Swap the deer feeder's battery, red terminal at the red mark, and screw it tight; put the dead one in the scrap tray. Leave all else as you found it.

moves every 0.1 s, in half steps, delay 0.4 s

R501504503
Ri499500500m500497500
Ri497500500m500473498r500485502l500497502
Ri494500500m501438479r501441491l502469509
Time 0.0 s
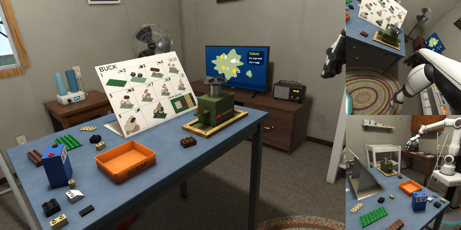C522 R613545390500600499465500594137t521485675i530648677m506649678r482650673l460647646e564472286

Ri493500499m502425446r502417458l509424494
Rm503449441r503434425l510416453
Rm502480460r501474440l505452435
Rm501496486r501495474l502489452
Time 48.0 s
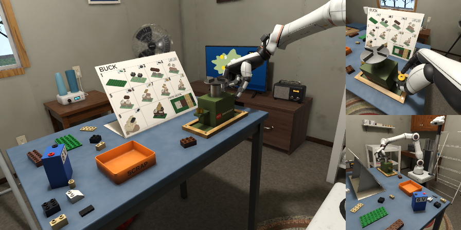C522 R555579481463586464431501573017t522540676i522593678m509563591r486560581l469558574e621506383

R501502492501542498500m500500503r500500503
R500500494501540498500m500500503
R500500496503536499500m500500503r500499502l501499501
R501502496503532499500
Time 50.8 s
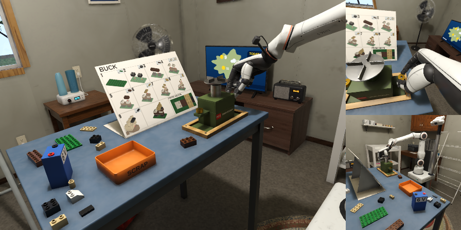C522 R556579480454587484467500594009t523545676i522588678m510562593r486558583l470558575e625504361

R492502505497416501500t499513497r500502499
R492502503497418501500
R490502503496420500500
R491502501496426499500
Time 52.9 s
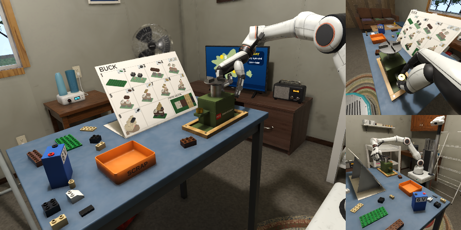C522 R555578481493586450401501514014t522542677i522590678m510564589r486561580l469559572e614520412

R508500490504576500500m500495509r500495507l500498505
R505498491504560500500i499500500m499498508r500497507l501497505
R505500493503548499500m500502505r500501505l501498504
R501502492503544499500m500502505r500501505l501498504
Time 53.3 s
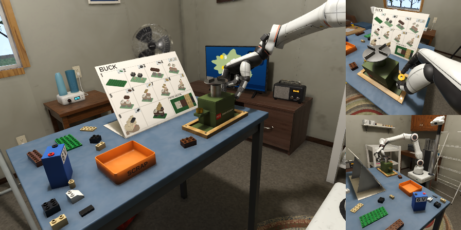C522 R555578481466586462426501567017t523540677i522592678m510564590r486561581l469559573e621507386

R501502492503544499500l501500503
R500500494503542499500m499500503
R500500494503538499500r500499501l500501502
R500502496501532498500m500500501
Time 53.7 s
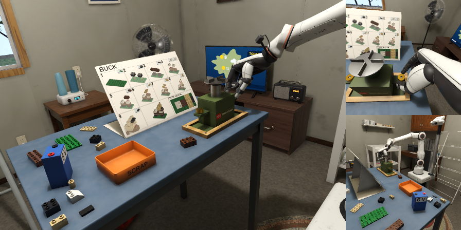C522 R556578481453586481464501593016t522540677i521593678m509562601r486558590l469555581e624504365

R500502496501530498500
R500502496500530500500i501500500m499500501
R500500496502526501500
R499500497501514498500
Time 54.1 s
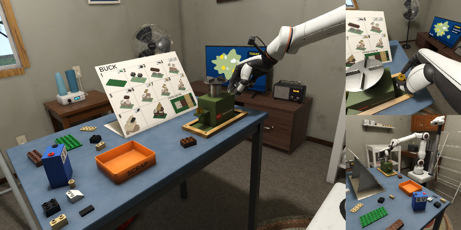C522 R556578480450586495491500600017t522540677i521593678m509562604r486558593l470555583e627504354

hold
hold
hold
Rt500505500i501495500
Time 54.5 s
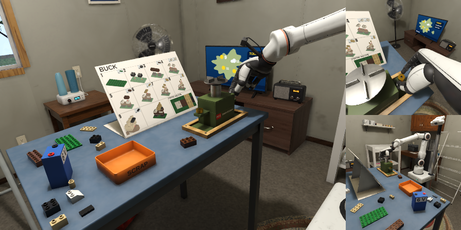C522 R556578480450586508515500599016t522540677i522593678m508562606r486557594l469555585e630505350

R502502501500498500500t500506500
Rt500506500i501494500m499500500
R500502500502496501500t500502499i500497499
R500502500502494501500t500507498i500493498m500500498r500500499l501500499
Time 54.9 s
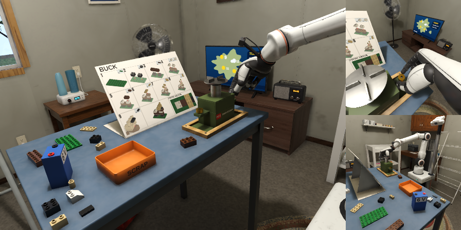C522 R556578480451587509517500598016t522540677i523593678m508562606r486557594l469555585e630505350

R502502501500492500500t501513496i501487496m501500495r500500496l501501496
R501502503498484499500t500516495i501485495
R501502503500476500500m501500495r500500496l501501496
R503502503500470500500t500515496i501485496m501500496r500500496l501501497
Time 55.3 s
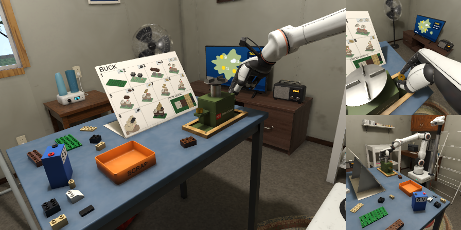C522 R556578480451587508515499599011t522544677i524589679m507562606r486557593l469555585e630505350

R502502505500468500500m501500496r500500496l501501497
R502502505499464502500m500500496r500501496l500501497
R500502504499460502500m500500496r499501496l500501497
R500502504500458500500m500500496r499501496l500501497
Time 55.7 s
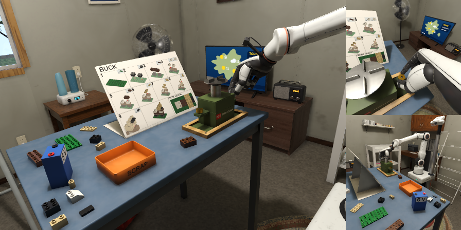C522 R556578480451587501501500600009t522545676i523588678m509562599r486557589l470557580e629505352

R500502504500460500500m500500496r500501496l500501497
R500502504499460502500i502485495m500500496l500501497
R498502506499448502500m500501497r500502498
R495502507497430501500
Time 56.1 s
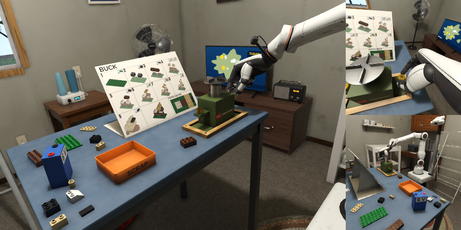C522 R555578480453587487474500597009t522545677i522588678m509563594r486558583l470558576e626504359

R495502509497418501500
R493502506497416501500
R492502503498418499500
R490504503498420499500
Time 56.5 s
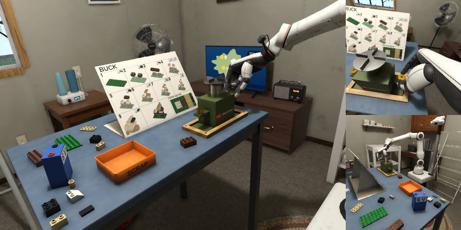C522 R555578481458587475447499585010t522545677i522588678m510563590r486559580l469559572e623504372

R491504501496426500500t498516496r499501499
R492504499496434500500
R494504498496456499500
R499504497496482499500
